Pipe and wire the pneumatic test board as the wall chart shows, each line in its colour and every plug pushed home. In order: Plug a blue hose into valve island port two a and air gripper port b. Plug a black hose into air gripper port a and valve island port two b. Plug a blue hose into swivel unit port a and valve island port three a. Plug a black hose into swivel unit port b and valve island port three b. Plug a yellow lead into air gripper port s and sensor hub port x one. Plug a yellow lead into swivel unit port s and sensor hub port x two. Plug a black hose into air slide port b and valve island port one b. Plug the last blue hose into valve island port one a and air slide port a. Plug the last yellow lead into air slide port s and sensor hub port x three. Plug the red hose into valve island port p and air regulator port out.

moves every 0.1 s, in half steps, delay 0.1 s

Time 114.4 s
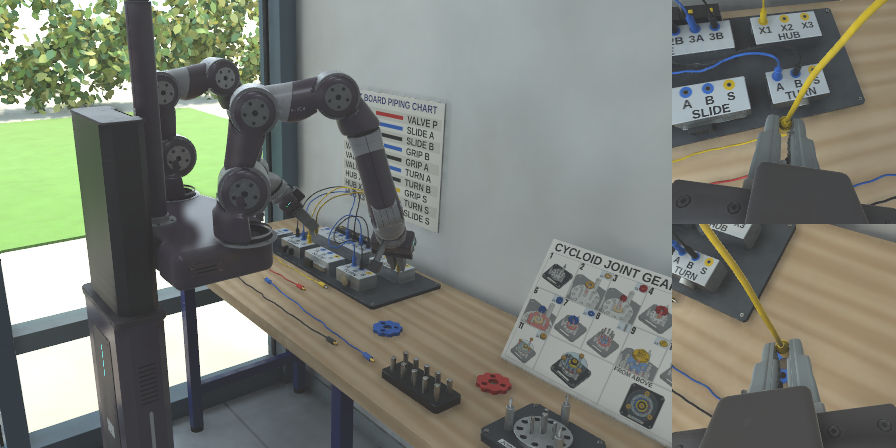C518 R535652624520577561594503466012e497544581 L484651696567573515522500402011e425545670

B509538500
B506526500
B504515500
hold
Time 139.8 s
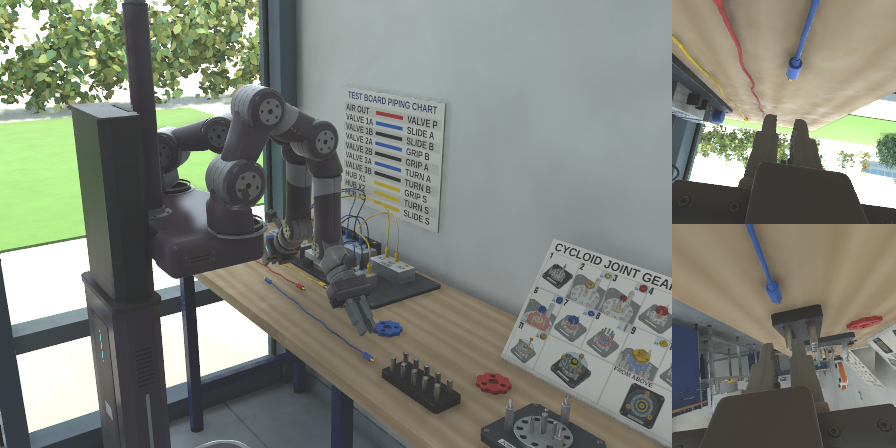C518 R518680588540564435585500552016e486575621 L451680700460564565415500447015e468575661

R498532502 L500530500498498500500
R498526502 L498526500
R498522502 L498522500
R498524502 L498524500
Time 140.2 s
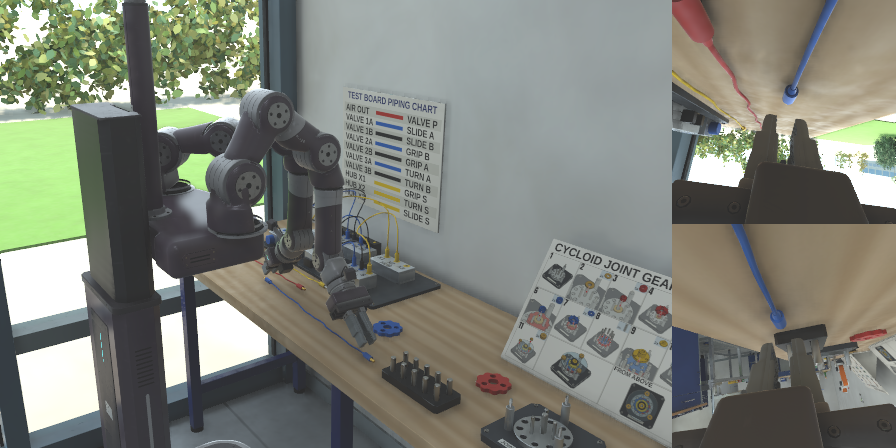C518 R518688588540564434585500552016e487582622 L451687699459564564416499446015e469581662

R498528500 L498530500
R498526500 L498528500
R498520502 L498522500
R496510501 L498512500
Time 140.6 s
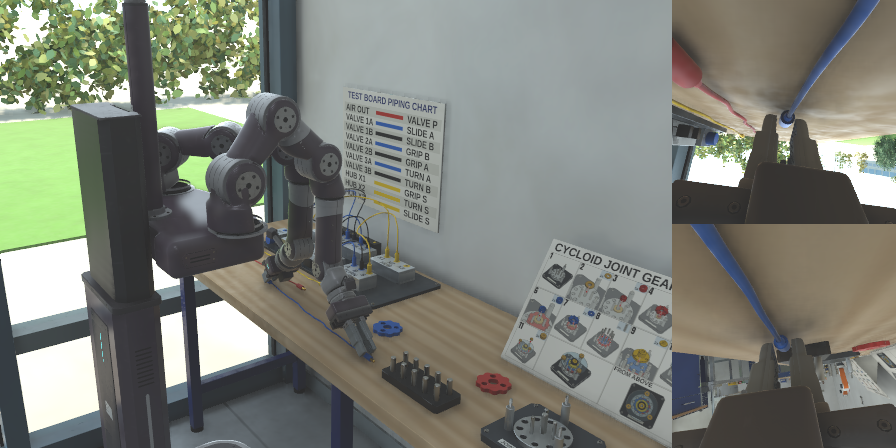C518 R518694588540564434585500552016e488588623 L451693699459564564416499446015e469587662

R498506502502498500484 L498506500500500500484
L498506500498500500500
hold
hold
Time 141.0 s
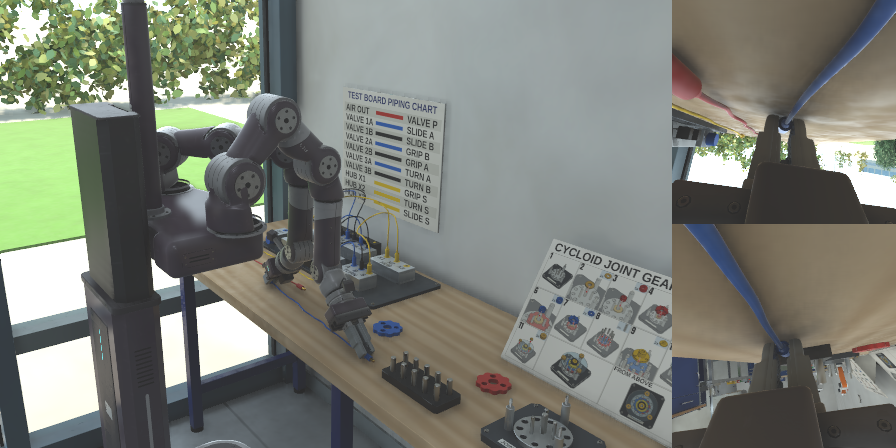C518 R517694588541563434585500553011e488589623 L451693699459564565416500446012e469589661

hold
hold
R501494504 L498494500
R498478510504502501500 L498480500496500499500
R490458526508504500500 L498458510493496494500
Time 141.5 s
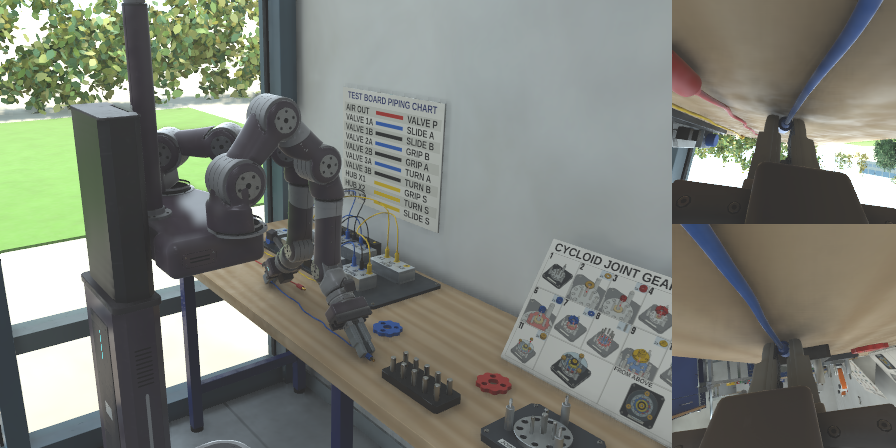C518 R517694589540564435585500553011e488588623 L452693699459565564416500446012e469588661

R483444548515506499500 L493444521488490487500
R480444573523510499500 L490446537482484480500
R478450591529514500500 L491452551479482473500
R477452603533514501500 L491454557476478468500
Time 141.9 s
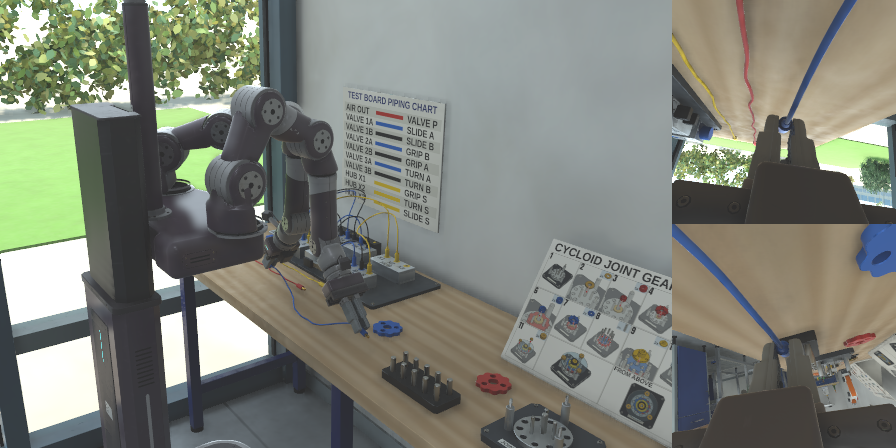C518 R514681604537574444588491546011e481571627 L450681707464578551422505438012e465567676

R477452605536514502500 L489454557474476468500
R477454605538514502500 L490454555477476466500
R477454605540512503500 L492454556480478463500
R477452605542510503500 L493452558480476461500
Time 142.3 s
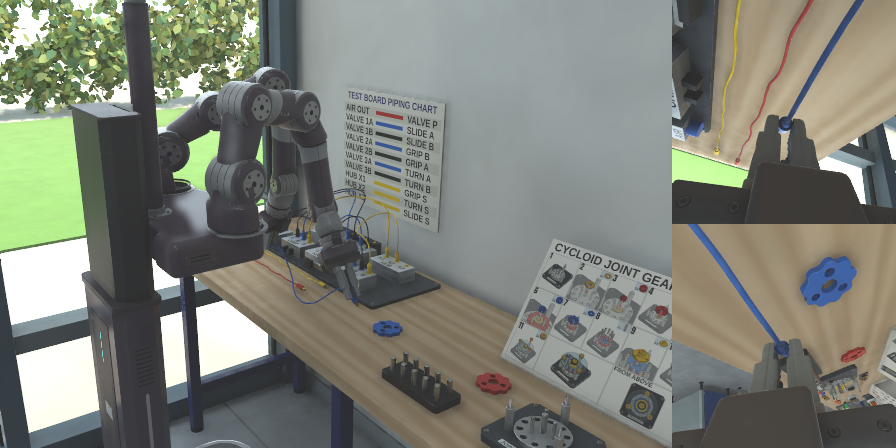C518 R510672624533585460592481535011e475560629 L449672718478592533434511425012e455553693

R478452608542508503500 L495450558480476461500
R476454607540504505500 L495452558482476461500
R474456609539502507500 L497456561482476459500
R466466607537496508500 L497466567486476462500
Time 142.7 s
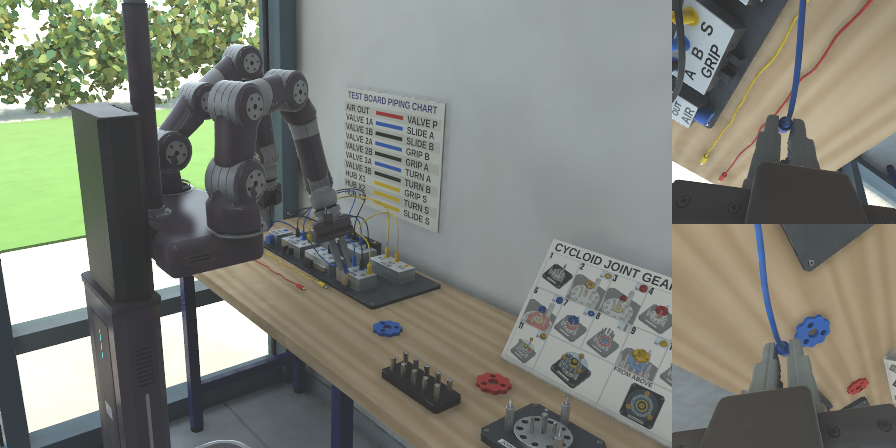C518 R505662648530594486594474524011e469548628 L447661732503599517453516413012e435539708

R456478605535490510500 L495480571488478469500
R447492603532484513500 L494494574490480473500
R441502600530480515500 L495502577489482477500
R437504599530478513500 L495506579490484479500
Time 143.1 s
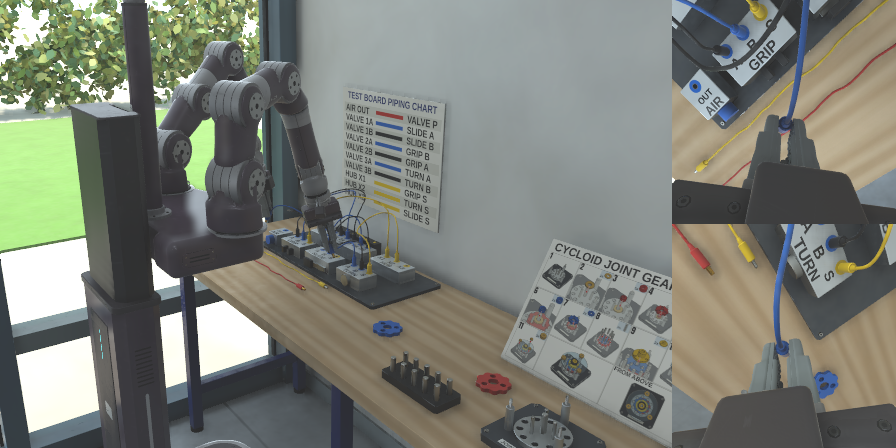C518 R493659673521597513593476526011e464544633 L446659750525596508473515405012e419539722

R438504597528480512500 L493506576492488480500
R448502579524486511500e509488570 L493504560496492483500e479520528
R460502559521494509500e513484572 L496502546497494487500e490512516
R465504548517498508500 L498502538496494489500
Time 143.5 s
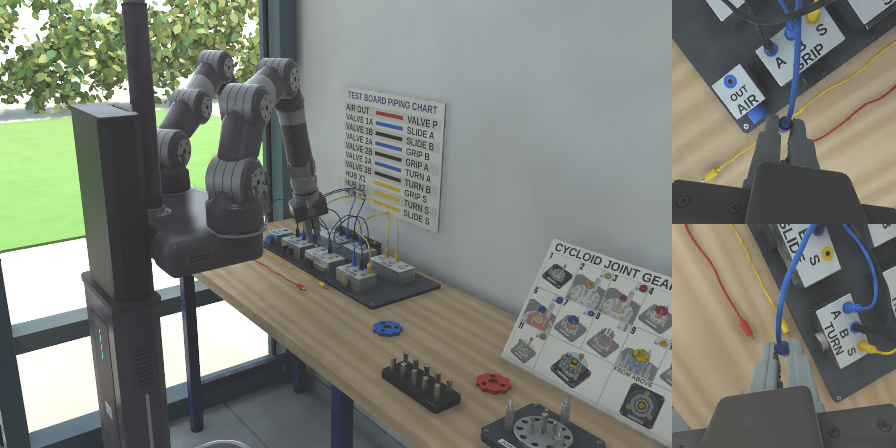C518 R483659690512595530592478532011e464543641 L444660763536593506481513403012e413544729

R461506555520504511500 L496504544497494487500
R454504570525516516500 L496504554495494487500
R457504572527528518500 L507506559493494484500
R476508564525536518500 L526512557492496482500
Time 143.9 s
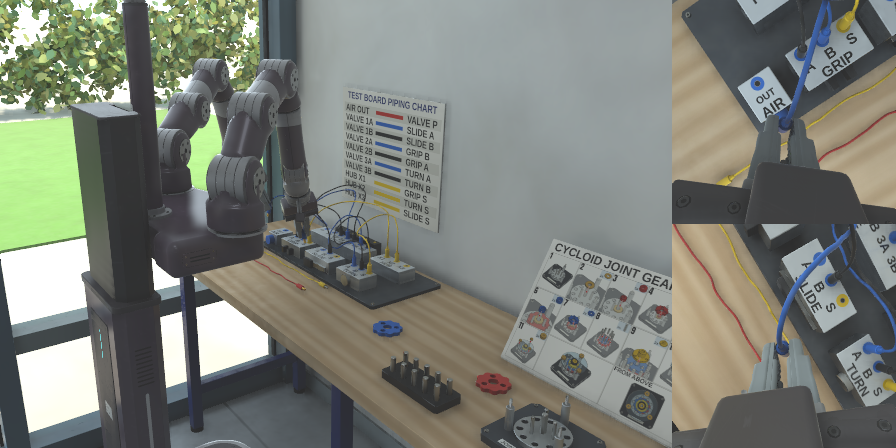C518 R474661706507589545597484517011e462546652 L444662776546589503487509401012e408553737

R497514551523542515500 L548516550490500481500
R516518540520548513500 L569518542489504483500
R525520534518552510500 L580518538491504484500
R528520531517552508500 L582518537491502484500
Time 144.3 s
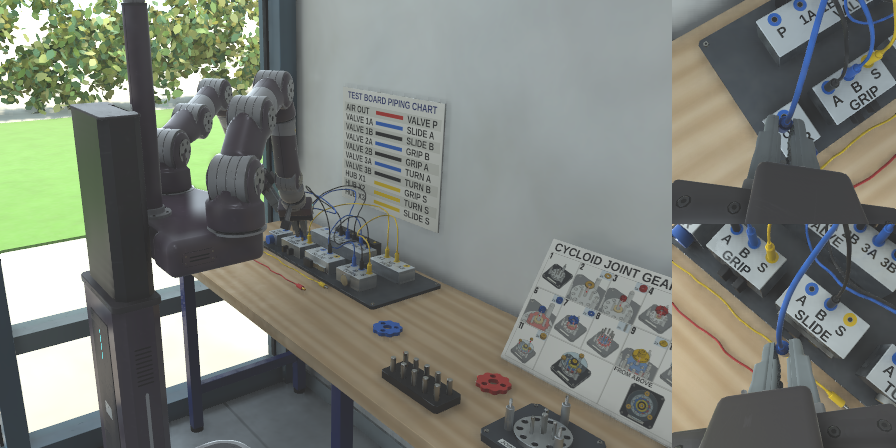C518 R476664715514583554599492486011e460551656 L455666785555584495486503401012e410565742

R526520528517548506500 L581518534495500485500
R526518528516542503500 L576518527499498487500
R525516526512532501500 L574514506500498492500
R523514528506520499500 L573510483499498494500
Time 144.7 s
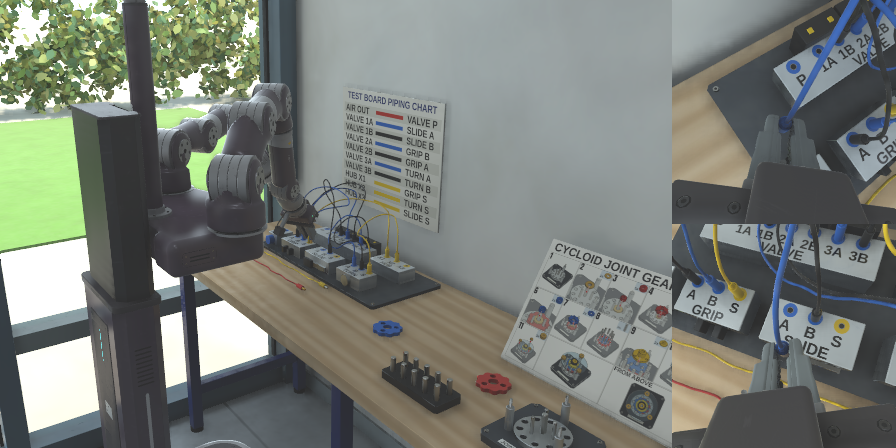C518 R482669722529578555589500453011e459559661 L472670792562578491486499401012e416584744

R521512527504510499500 L573506467
R519512527502504500500 L571504456
R518512529 L568504454
R517512526 L564504453
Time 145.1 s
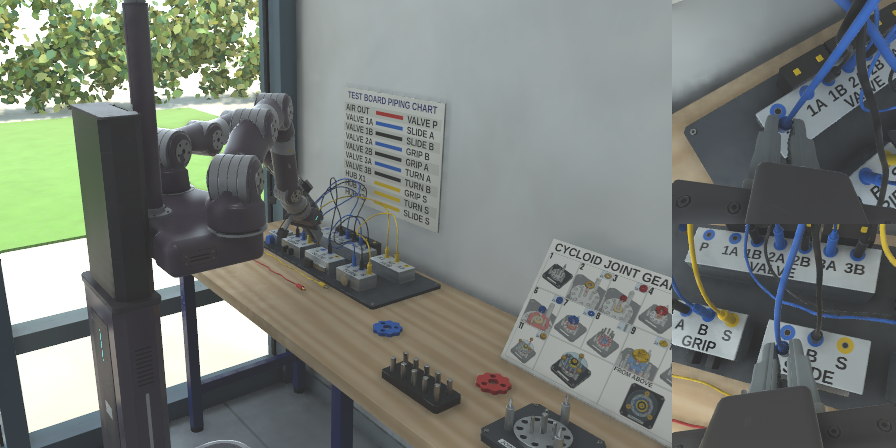C518 R487672729533577555585501447011e459566664 L488672785563577491487500401012e425588741

R514510521 L554502461
R509504514 L537500473
R505502505 L520498484
R502498502 L506498491
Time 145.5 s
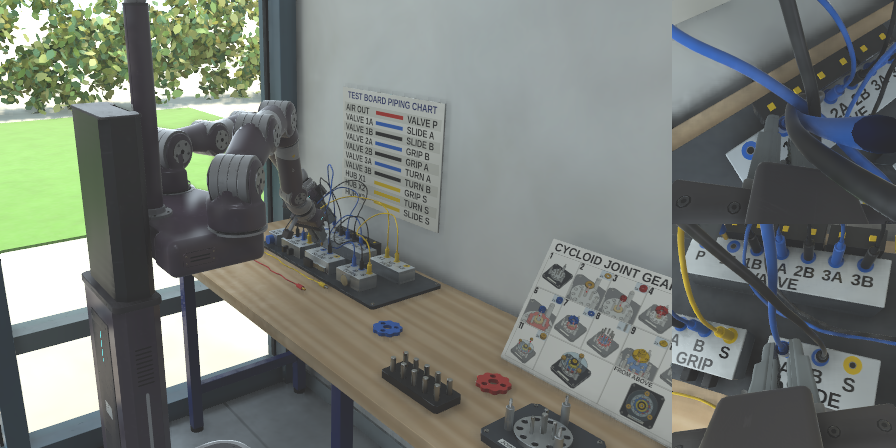C518 R490674734533577555585501447011e461570666 L498673779563577491486500401012e432587737

hold
hold
hold
hold
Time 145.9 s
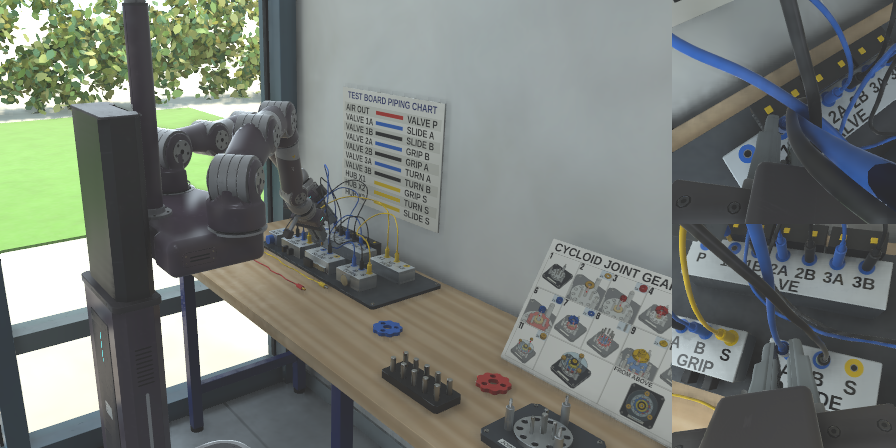C518 R490674734533577555585501447011e461571666 L498674778564577491487500401012e432588736

L501496496
R501498494 L501496494
L499496494
hold
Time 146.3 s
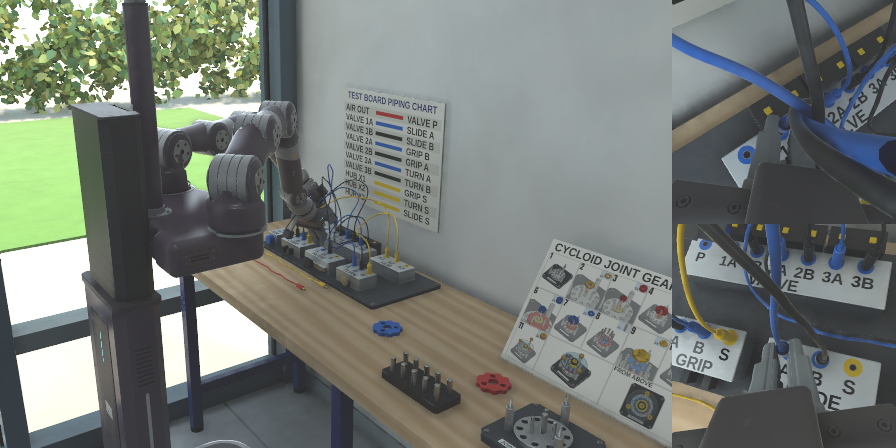C518 R490674734533577555585501447011e461571666 L499673778564577491487500401012e432587736

hold
hold
R503508497 L498506498502500500500
R505516497498500498500 L497516497
R502518498 L497518497502500500500
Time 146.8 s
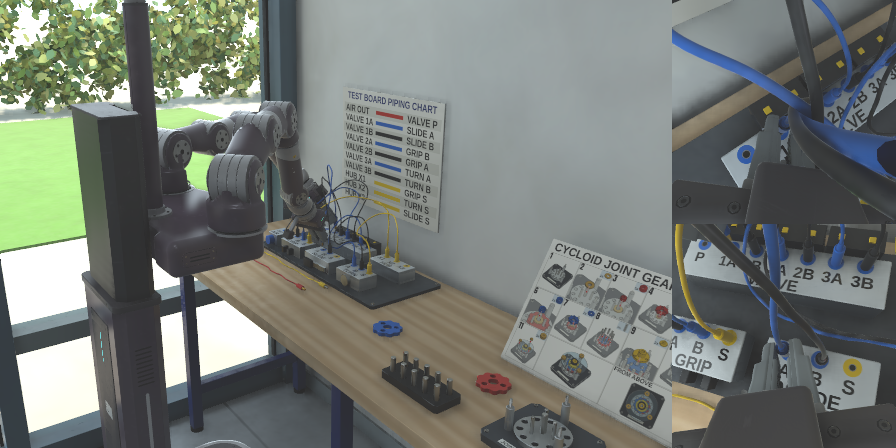C518 R490675734534577555585501447011e462571666 L499674778564577491486500401012e433588736

R498514498 L498516498
R499514496 L499514496
R499512496 L499512496
R499512496
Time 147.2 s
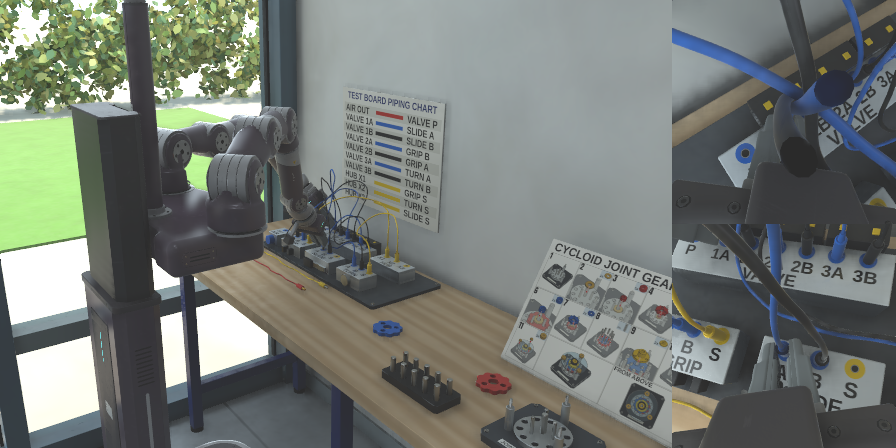C518 R490679734535576555585499447011e462575667 L498678778564577492486501401012e432591736

hold
L498506498
hold
hold
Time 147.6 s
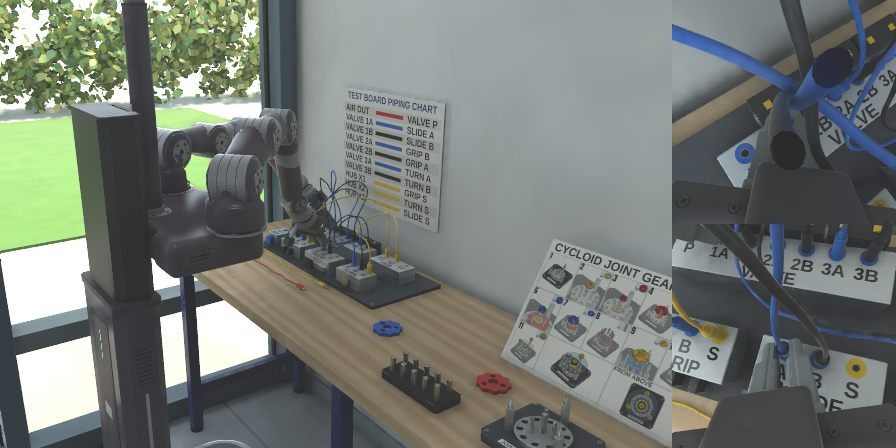C518 R490680734535576555585499447011e461576667 L498678778564577492486501401012e432592736

R499514496 L497514497
R499522494 L497522497
R500528492 L495528497
R498530491 L495530497
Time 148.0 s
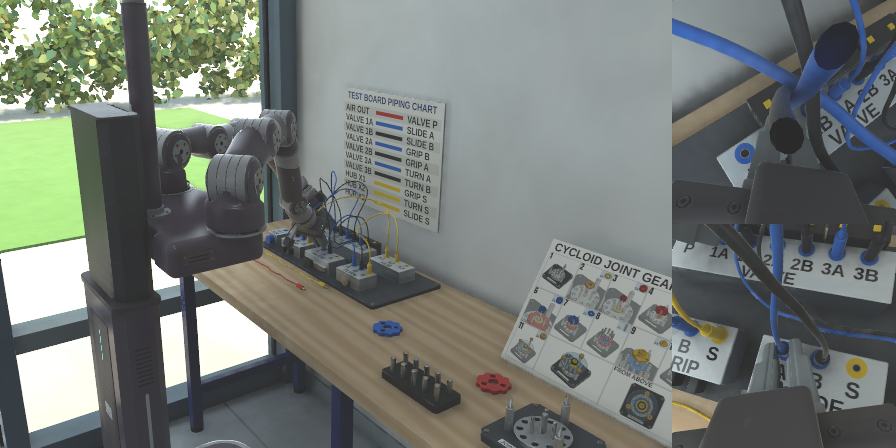C518 R490680734535575556585499447011e461577667 L498679778565576492486501401012e432594737

R499526494 L497524497
L498520498
R501512494 L499512496
R501502496 L501502496
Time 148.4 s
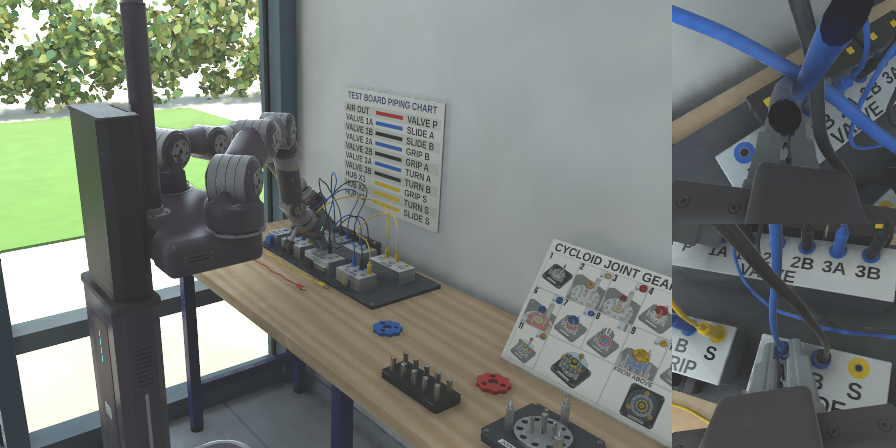C518 R490681734535575556585500447011e461578667 L498680778565575492486501401012e432595737

hold
hold
hold
R501500496500500500510 L499500496502500500510
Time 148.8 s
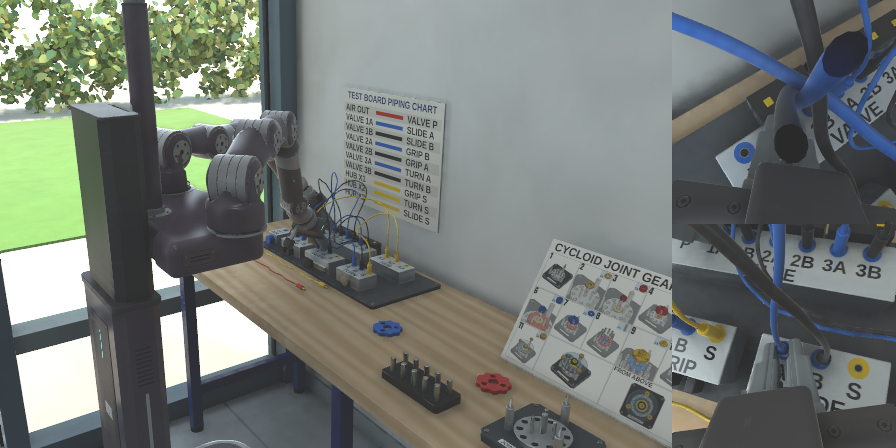C518 R490681734534576555585499447011e462577667 L498680778564577492486501401012e432593736

R501500496500500500508 L499500496502500500507
R501500496 L501500496500500502500
R499498496
R497490493 L497488497
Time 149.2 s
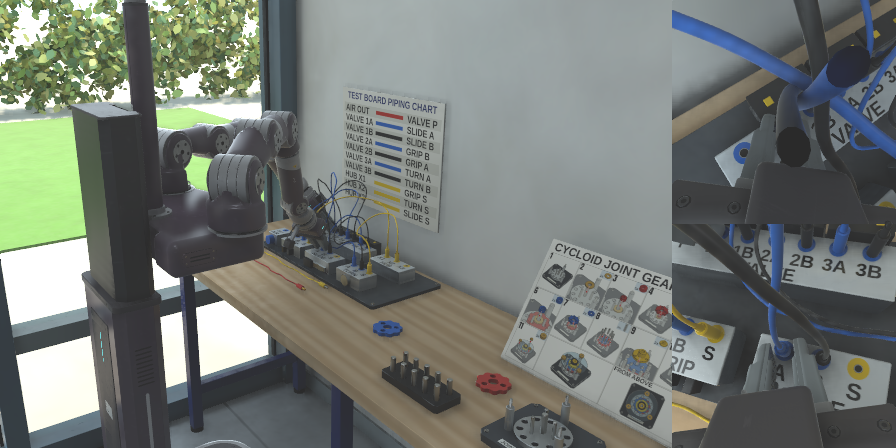C518 R491682734534576555585499447019e462577667 L498681778563577492486501401018e432593736

R494478489 L490476500
R488464481498496500500 L476460505
R483450474498488502500 L458446513
R482452471494474499500 L443446528
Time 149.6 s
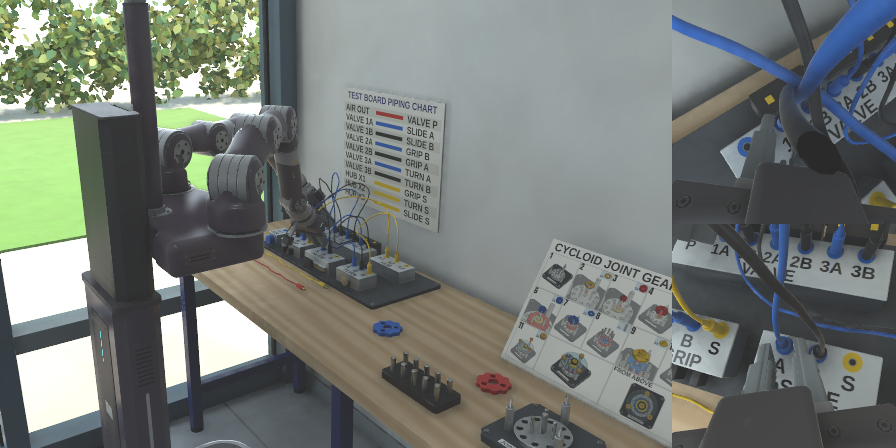C518 R489676731533577555586499450019e461569665 L495674779563577492486501401019e430584738

R479468473491460496500 L429460544
R479482473487452495500 L419472550
R480490469482448490500 L414476545502500500500
R483492466479448485500 L411476521505500503500
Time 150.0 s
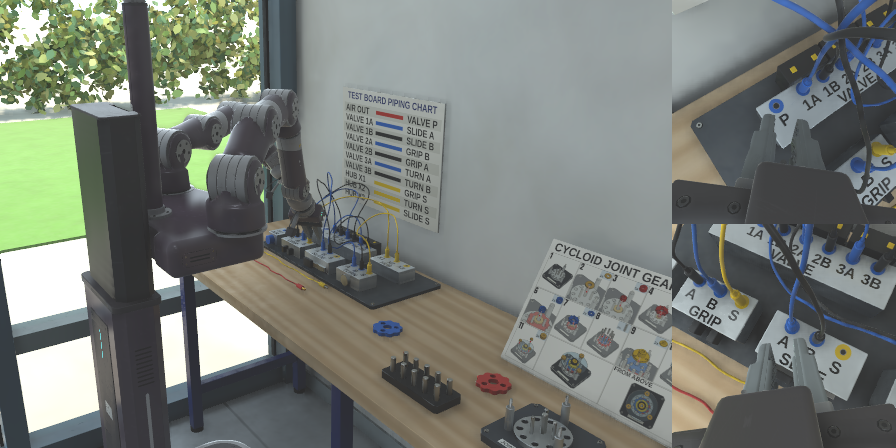C518 R484670726520580557596494474019e463562661 L481667788563577492486501401019e422581741

R488492461479450485500 L408476490508500508500
R498496454477452483506 L407476467510498510500
R510502447473456482500 L406478455509498514500
R520506437469464481507 L405478450511500517500
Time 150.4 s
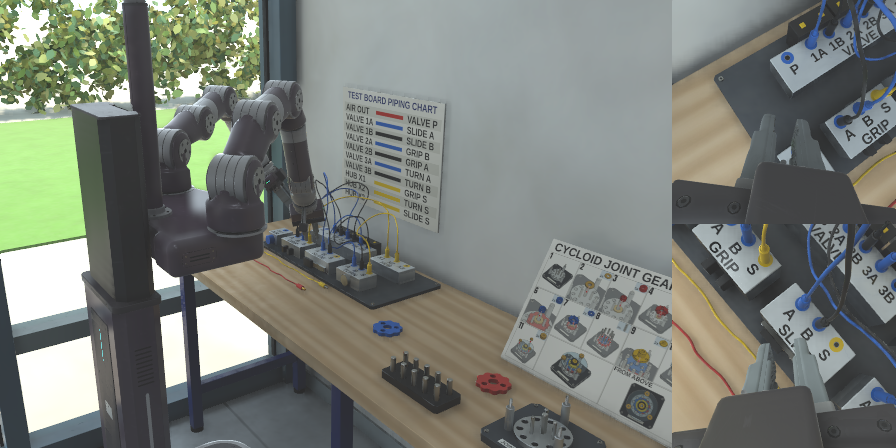C518 R482669718510587549597482513025e466557658 L461662788560580497487506401019e412568742

R527510424465476482500 L408480451512500519500
R532512409461488481510 L423486450515502524508
R539510396457502482500e499502477 L445496451522504531500e496468483
R545510387455508482507e499504485 L470504452526508539510
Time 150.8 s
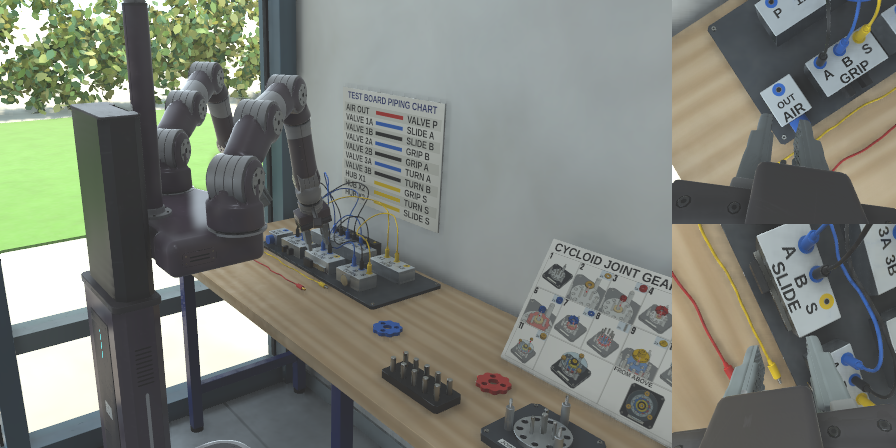C518 R488671702514595527589476538042e468554656 L441659778549587506487515402027e405551736

R544512383451508481500e503510497 L488508454527512545500e526476475
R542512393453504481500 L495510458525514544508e557480465
R536510410457498482500 L498508465522516542500e554488469
R531508417458494485500 L497508469518516539505e551496474
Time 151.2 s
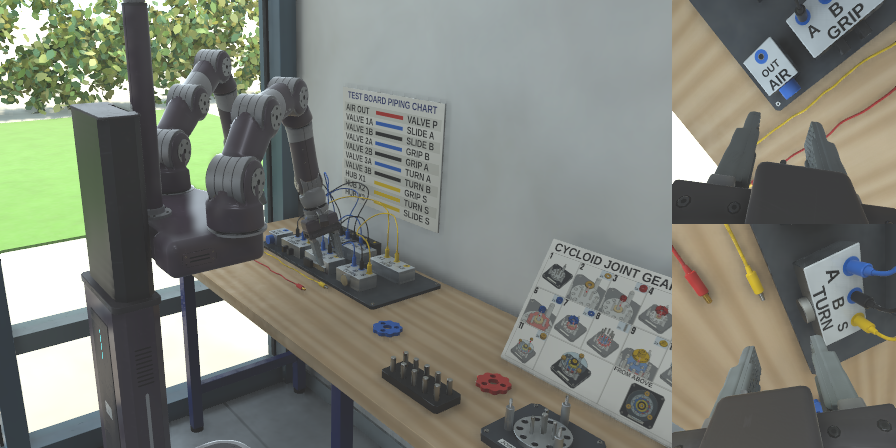C518 R498673676529595490587478544049e469556654 L437660768519595523470528409045e416543726

R532508411456492486500 L497512469518520539500e555504475
R536510401450488485500 L491518459516524547500e563514475
R539508400448484486500 L495522460517526551500e574528473
R538508404449484489500 L498530463517526553500e582544473
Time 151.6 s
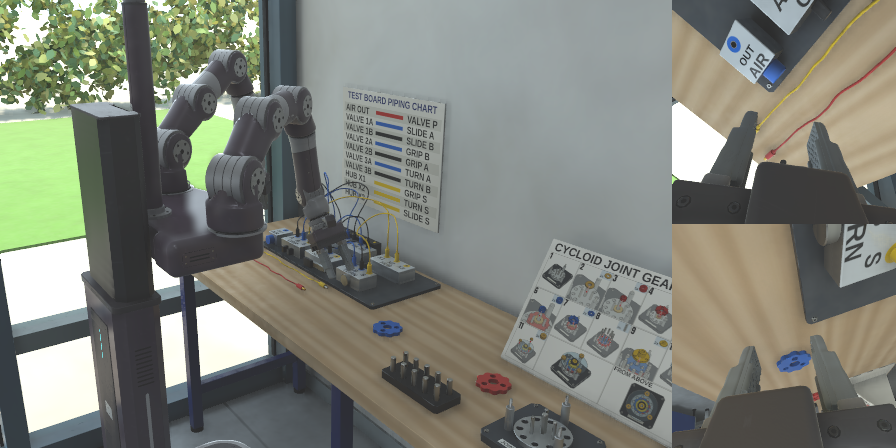C518 R505675659539585466582485555049e471561655 L437663763498594533451528417050e425544722

R529506424459486493500 L498534463519524551500
R517502451473490494500 L498532463520522549500
R506500475484496497500 L500530465520522547500
R501500488 L499530467521522546500
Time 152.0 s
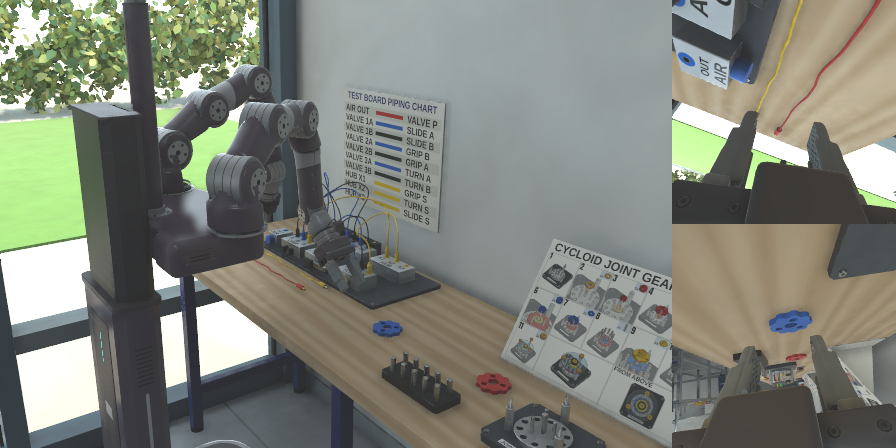C518 R512677644548570447575499566049e474569657 L437670755470583547429514431050e442555716

L500522473518516537500
L500514480513510525500
L501506488508506512500
R498498500 L499502496
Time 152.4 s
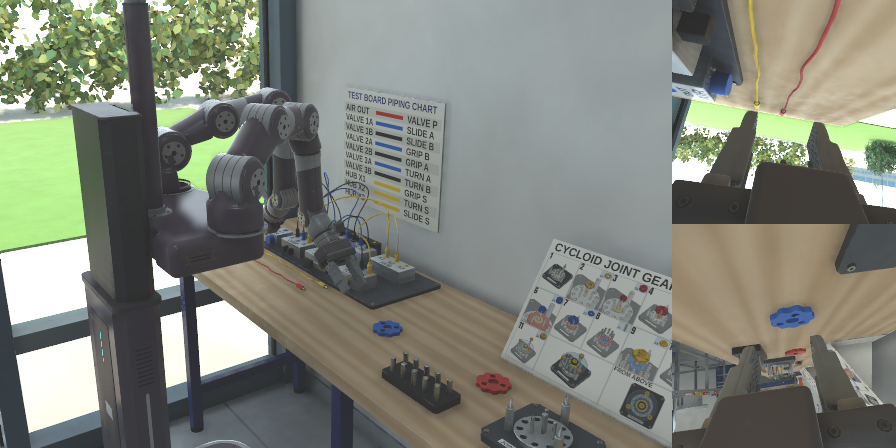C518 R512677642548568445575500567049e475571657 L437675750456566561419501441050e455569708

hold
hold
hold
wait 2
R498500500 L500498500
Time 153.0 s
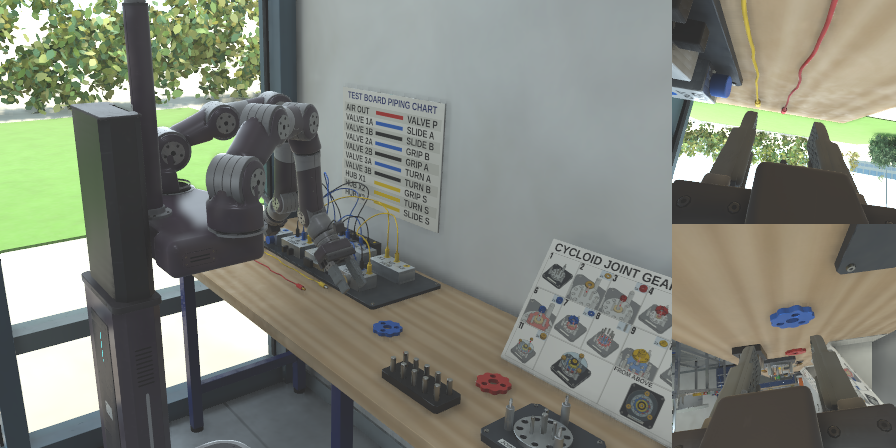C518 R512677642548568445575500566049e475571657 L437675749456564563419500442050e456570707

hold
hold
hold
B501505500
B503515500
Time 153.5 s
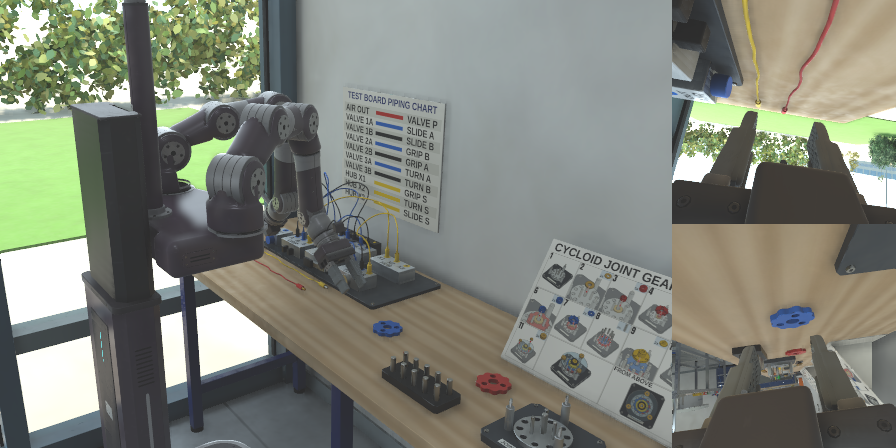C518 R512677643548568445575500566049e475571657 L437675749456564563419500442050e456570708

B506529500
B509541499
B512550499
B513556499
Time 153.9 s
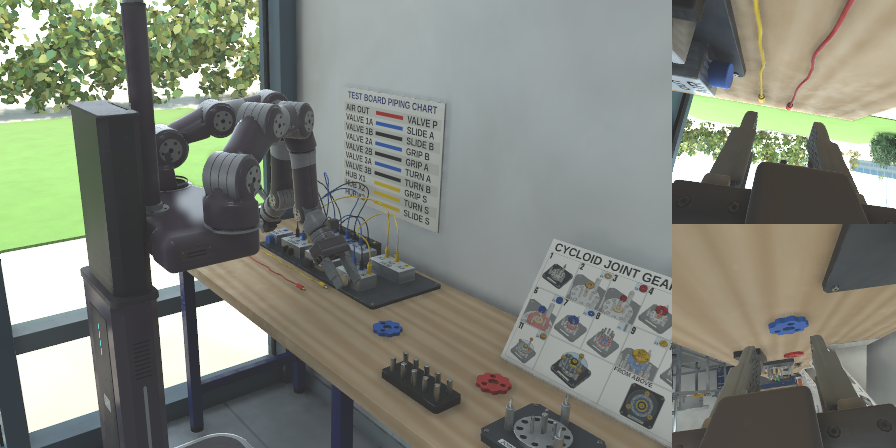C518 R506677656548568445575500566049e467571674 L432675763456564563419500442050e449571724

B513558499
B512557499
B511552500
L499498496 B510545500
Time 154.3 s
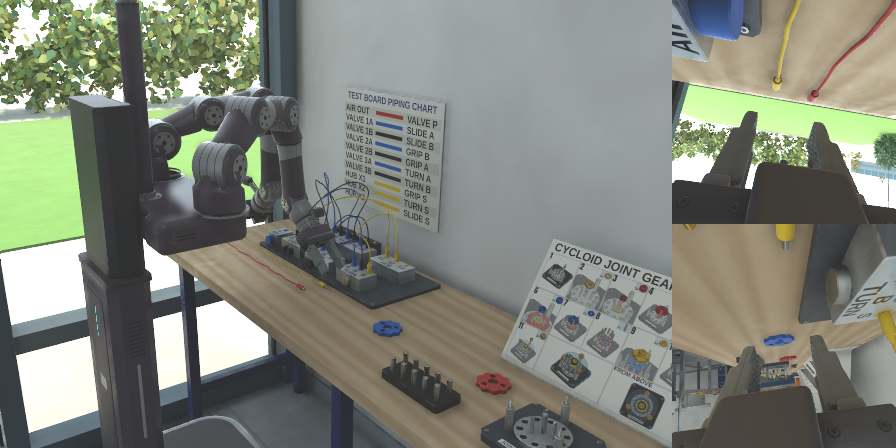C518 R497677677548568445575500566049e460571691 L423676784456564563418500442050e441570742

B508534500
B505522499
hold
hold
